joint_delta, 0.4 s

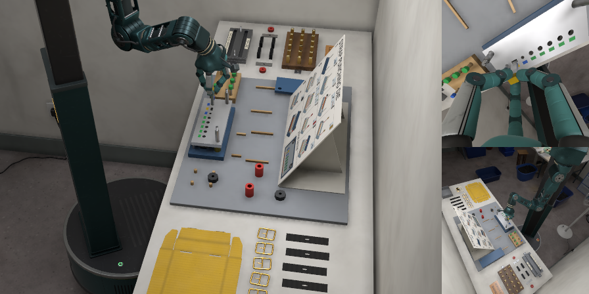R joints 59 -1 122 34 -97 131, 293 -231 147, 0 0 -100, -100 -3 0, 8, tips 0 -14 152, 9 5 151, -12 7 152. Torso joints 841. Base. Camera -193 -1729 1358, 24 70 -68, 94 -34 -2

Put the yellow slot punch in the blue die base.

R499489479496529481492t500509495i496497498m508492494 B500500500
